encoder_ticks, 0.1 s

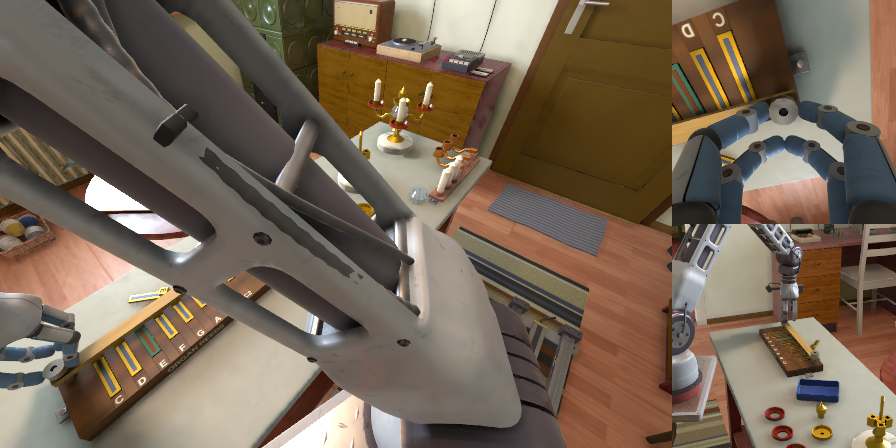R joints -50 34 100 0 46 -43, 676 432 66, -1 0 -100, -5 100 0, 24, tips 18 -20 147, 18 20 146, -18 7 143, -18 -7 143. Torso joints 299. Base. Camera 312 147 514, 60 -37 -71, -53 -85 0
1481,2432,3190,2052,2574,1555,24,18,-20,147,18,20,146,-18,7,143,-18,-7,143,299,0,0,2048

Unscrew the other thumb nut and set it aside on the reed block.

1479,2435,3186,2052,2577,1489,27,18,-22,147,18,23,146,-18,9,143,-18,-9,143,299,0,0,2048
